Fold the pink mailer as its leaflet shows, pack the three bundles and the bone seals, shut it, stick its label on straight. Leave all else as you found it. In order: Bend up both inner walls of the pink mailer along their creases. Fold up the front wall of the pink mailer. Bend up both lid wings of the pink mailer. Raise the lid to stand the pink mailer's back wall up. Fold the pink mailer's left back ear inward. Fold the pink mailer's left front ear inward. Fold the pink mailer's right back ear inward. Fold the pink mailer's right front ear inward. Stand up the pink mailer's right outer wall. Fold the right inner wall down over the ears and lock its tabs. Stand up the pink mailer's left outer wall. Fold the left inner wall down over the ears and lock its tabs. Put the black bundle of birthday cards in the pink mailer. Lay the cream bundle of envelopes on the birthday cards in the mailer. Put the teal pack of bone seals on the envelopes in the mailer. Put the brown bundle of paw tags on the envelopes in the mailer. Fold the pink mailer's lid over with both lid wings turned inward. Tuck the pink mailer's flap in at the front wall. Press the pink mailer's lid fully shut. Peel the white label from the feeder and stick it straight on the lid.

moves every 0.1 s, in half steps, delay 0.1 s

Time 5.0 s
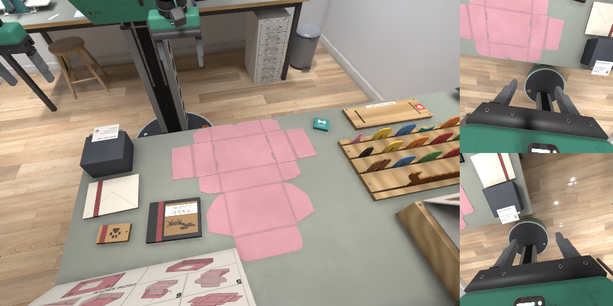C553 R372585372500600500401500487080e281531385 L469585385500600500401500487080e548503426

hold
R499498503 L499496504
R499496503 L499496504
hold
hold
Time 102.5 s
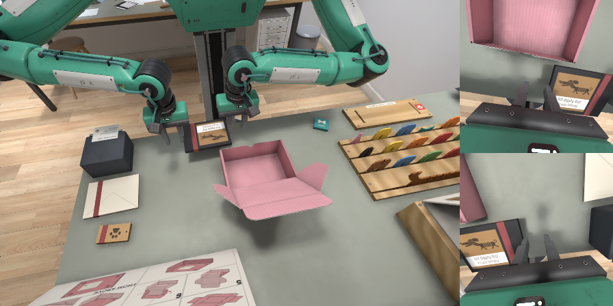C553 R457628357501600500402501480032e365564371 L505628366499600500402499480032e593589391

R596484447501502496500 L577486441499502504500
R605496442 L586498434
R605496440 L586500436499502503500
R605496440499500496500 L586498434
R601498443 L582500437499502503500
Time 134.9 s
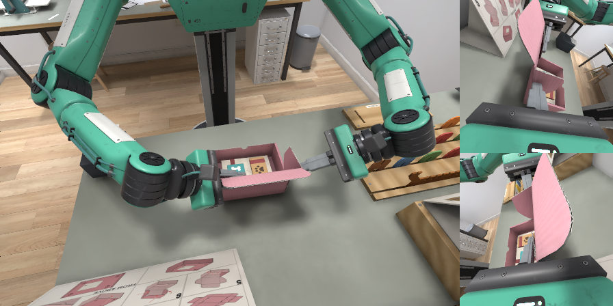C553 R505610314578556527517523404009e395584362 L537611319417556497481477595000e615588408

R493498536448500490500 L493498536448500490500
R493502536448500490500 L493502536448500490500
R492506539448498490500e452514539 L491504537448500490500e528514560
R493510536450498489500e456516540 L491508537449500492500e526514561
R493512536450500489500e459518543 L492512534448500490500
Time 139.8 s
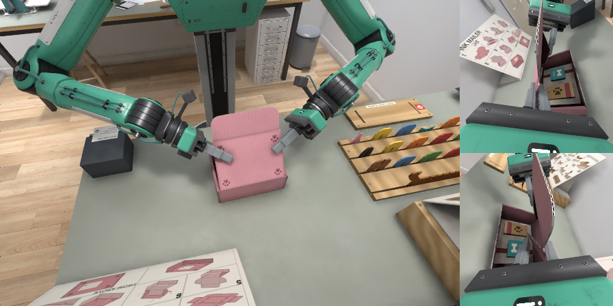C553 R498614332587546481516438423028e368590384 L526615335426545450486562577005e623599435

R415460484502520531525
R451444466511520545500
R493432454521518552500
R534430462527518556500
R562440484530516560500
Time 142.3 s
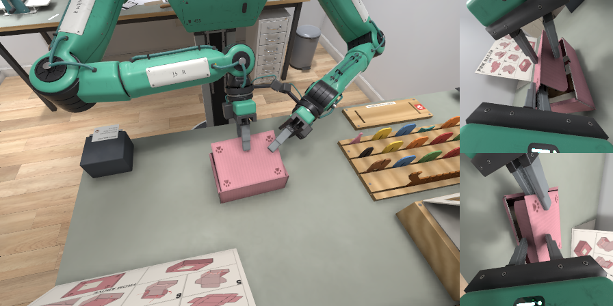C553 R508620344510588453518452414039e412571351 L525621340430529435493588546005e623604446

R494528508482500496500 L497506509479500501500
R495516504 L497498505
L499494503499500503500
hold
hold
L499494503499498504511
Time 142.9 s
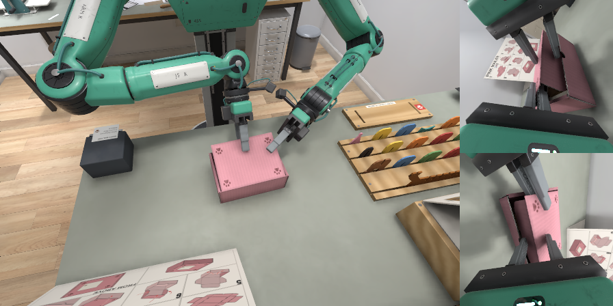C553 R507623345513581443517441421039e412575353 L525624341430522432496594535005e623605449

L502494506500496506500
R498504501501500502500 L519494525
R498502501 L540486544499498503500
L557480557
R496502501503500501509 L562478560503498501497
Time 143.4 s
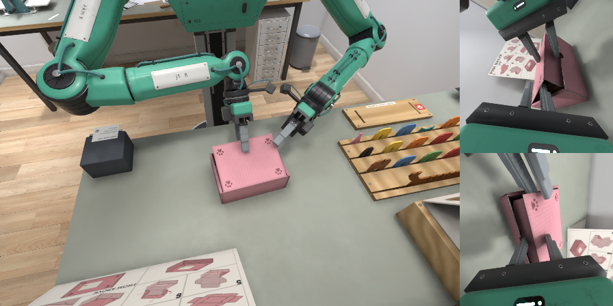C553 R507624345513581443517441421039e412575353 L530622346431520430492594534016e626603454

R496498506511500503500 L544482536522496497500
R495492510520500504500 L521490508542492493500e489516516
R494488515527502506510 L511492488554486491500e474532485
R492492515532502506500 L513492483563482488500
R495494516536500507505 L517490482572480487500
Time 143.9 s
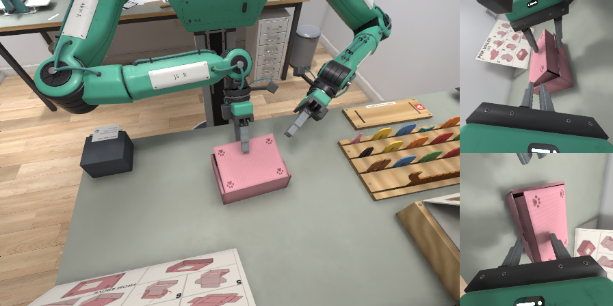C553 R507623348509589456519455413057e411574352 L539618351438544435493580560013e631598461

R496492514538500506500 L519488481576480488500
R497490511538500506500 L517488482578482487500
R499492509536500507500 L515488482579482484500
R499496509534500506500e513494496 L516488484573482486500
R497502509527500506500 L513488487559486489500
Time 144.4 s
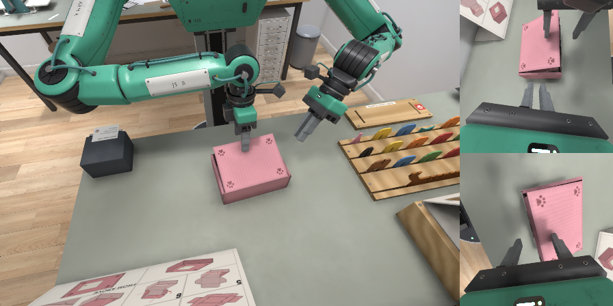C553 R506622350503599487521487403062e413573352 L545615345455584470485526595013e626595435

R496508512520500504500 L508492493544490492500
R494520515 L501494497523494494500
R496528512 L498496501508498497500
R497528509 L499498503
R497522505
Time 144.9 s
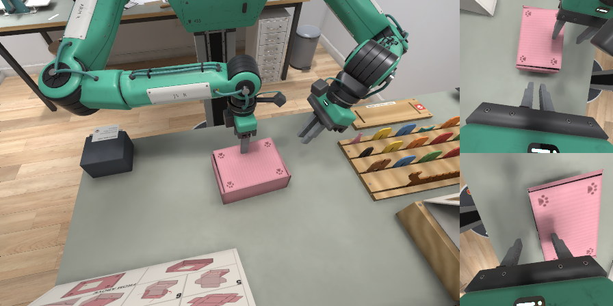C553 R506626353501600499521499402062e413575352 L546614344460591491479501598013e621592420

R499518503
hold
R498488501
R498470501
R498474501
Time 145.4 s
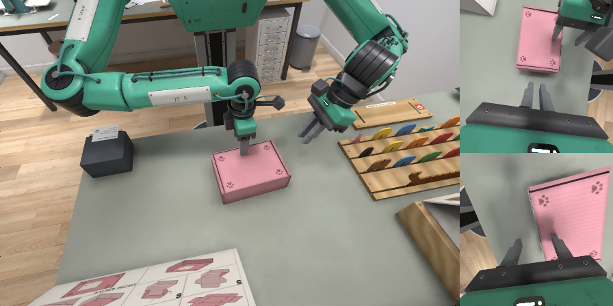C553 R506629353501600499521499402062e413576353 L546614343460591491479501598013e621592420

R499488503
hold
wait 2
R499492503e502490499 L499492503e495496497
R499480503e502480499 L499480503e495486497
R499468503e502468499 L499468503e497472497
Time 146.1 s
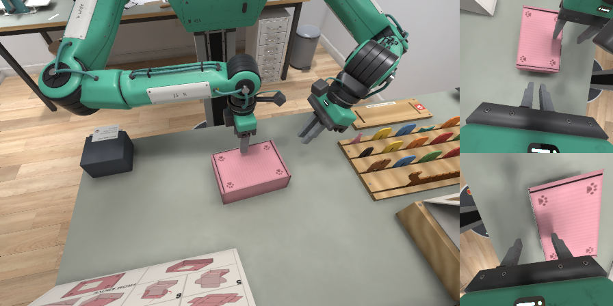C553 R505625353501600499521499402062e413574352 L547614343460591491479501598013e621592420

R499458503e502462499 L499458503e499462496
R498448501e502456499 L498448501e498454494
R498444501e502452499 L498444501e497452492
R496450501e502454499 L497448503e498454494
R496454501e502456499 L499454503e497456497
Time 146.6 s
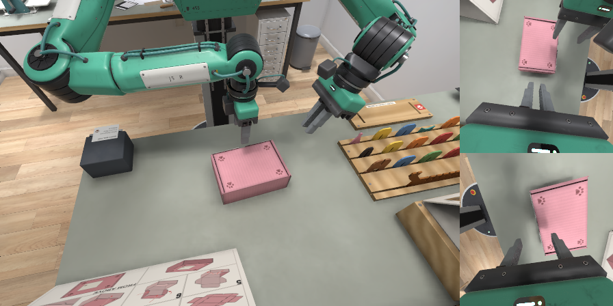C553 R506614353501600499521499402062e413564352 L547603343460591490479501598013e621582419

R499458503e502458499 L499456503e497458497
R499458503e502460499 L498458501e497458497
R499458503e502458499 L498456501e496458495
R499456503e502458499 L499454503e497458497
R499456503e502458499 L499456503e497458497
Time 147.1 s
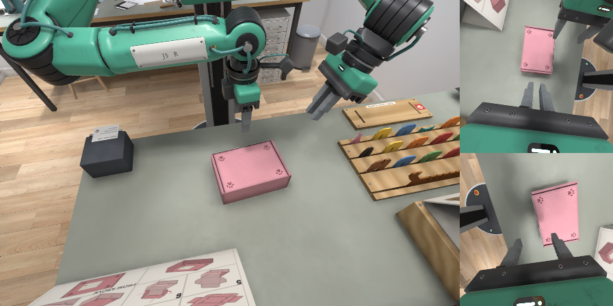C553 R506603353501600499521499402062e413553352 L547591343460591490479501598013e621570419

R499456503e502458499 L499456503e497458497
R498456501e502458499 L499458503e497458497
R498456501e502460499 L497456503e497458497
R497458503e503460501 L497458503e497458497
R497458503e503458501 L498458501e497458497
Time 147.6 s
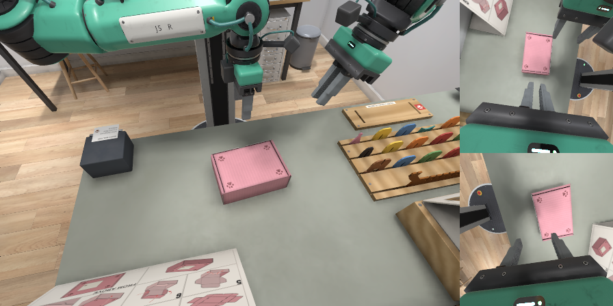C553 R506591353501600499521499402062e413542352 L547580344460591490479501598013e621559419

R498456501e502456499 L498456501e497456497
R498454501e502456499 L499454503e496456495
R499458503e502458499 L499458503e497458497
R497466503e501462502 L499466503e497462499
R499480503e501474502 L499478503e496472499
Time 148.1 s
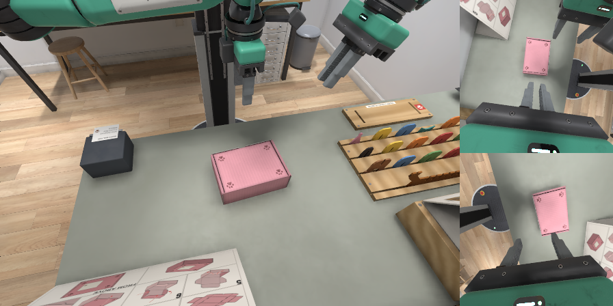C553 R506581353501600499521499402062e413531352 L547569343460591490479501598013e621548419

hold
R498496501
R498496501
hold
hold
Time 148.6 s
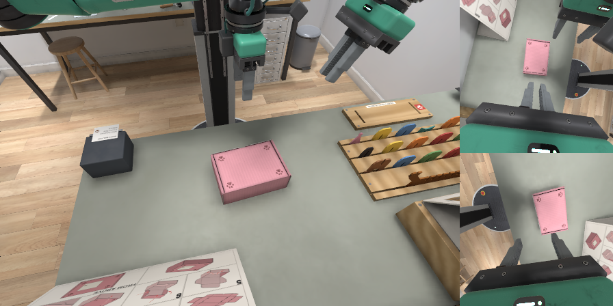C553 R505578353501600499521499402062e413527352 L547567343460591491479501598013e621545420

R459508511493498492468 L497496503
R418522521487494485500
R391530526483492480500
R387530527482490478500
R387532529482490478500
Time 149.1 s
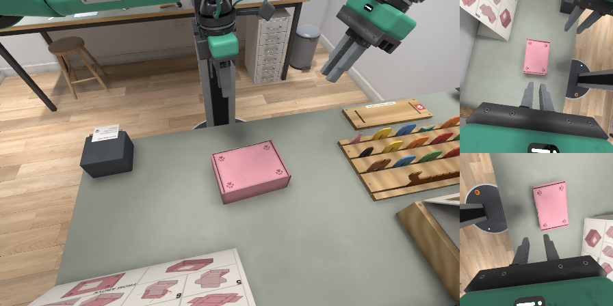C553 R493582356509599491524489403030e395529358 L547567344460591490479501598013e621545420

R391532527480490479500
R393530527480490479500
R393530527482490478500
R391532527482492478500
R389532528480492477500
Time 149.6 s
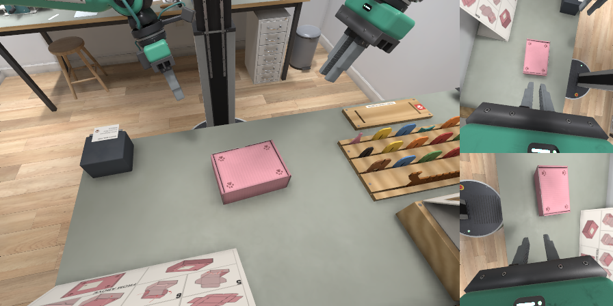C553 R465590362530593477528468410030e357525383 L546567344460591490479501598013e621545420

R391530526480490477500
R390530524482490478500
R391530519482492478500
R398528517480492479500
R428520513487494485500 L500502500
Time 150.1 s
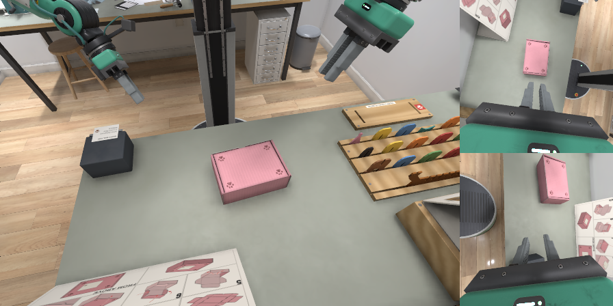C553 R436598368549580465527448419030e335506413 L546567344460591490479501598013e621545420

R463510510493496492500 L496506501
R482504504496498495500 L496510501
R482504504497498497500 L496510501
R483504506497498497500 L494508502
R484504508496500495500 L494506502
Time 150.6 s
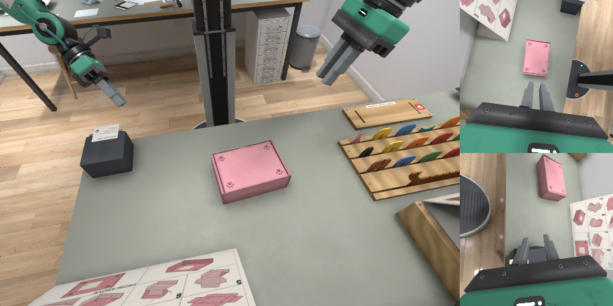C553 R424601369557573461525440424030e332499420 L545569343460591490479501598013e620546420

R481504506496500495500 L494506502501500502500
R481504506497498497500 L494508502
R481504506497498497500 L494508502
R478506505495500497500 L496508501
R478506505497500497500 L496508499
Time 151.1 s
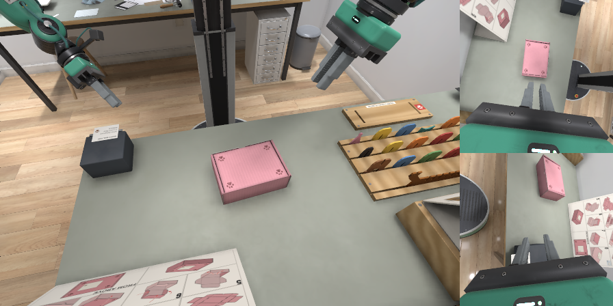C553 R420603370560570460524437426030e331498423 L543571343460591491479500598013e619547420

R478504505496498495500 L494510500
R474506504494498496500 L489516499
R470506506494498494500 L487520500
R471506507496496493500 L485522501
R473506509496496493500 L485524501499500503500
